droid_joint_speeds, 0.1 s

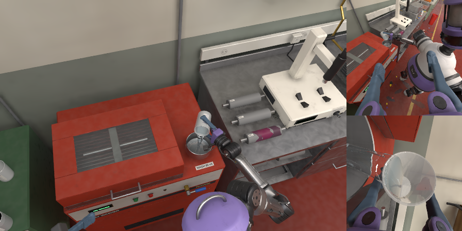R joints -39 18 46 120 -134 14 -91, 337 -613 145, 91 -41 -10, 5 -15 99, 81. L joints 97 31 -42 90 -39 90 -1, 356 78 592, -37 -80 -47, -90 18 40, 100. Torso joints 290. Camera 144 120 1314, 25 -50 -83, -88 -47 2

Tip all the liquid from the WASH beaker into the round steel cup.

[-0.09, -0.02, -0.16, -0.04, -0.19, -0.57, -0.31, 0.25, 0.00, 0.00, 0.00, 0.00, 0.00, 0.00, 0.00, 0.00, 0.000]
